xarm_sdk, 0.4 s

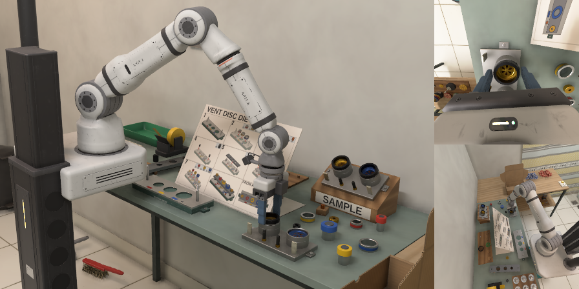R 277 -514 64, 0 1 -100, 99 15 0, 64. Base. Camera -839 -1476 740, 65 69 -30, 73 -68 2
arm.set_servo_cartesian([277.0, -514.4, 63.7, -180.0, -0.5, 98.5])
arm.set_gripper_position(491)
base.move(0.0, 0.0, 0.0)

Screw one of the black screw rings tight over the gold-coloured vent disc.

arm.set_servo_cartesian([277.0, -514.5, 63.5, -180.0, -0.5, 98.5])
arm.set_gripper_position(398)
base.move(0.1, 0.0, 0.0)
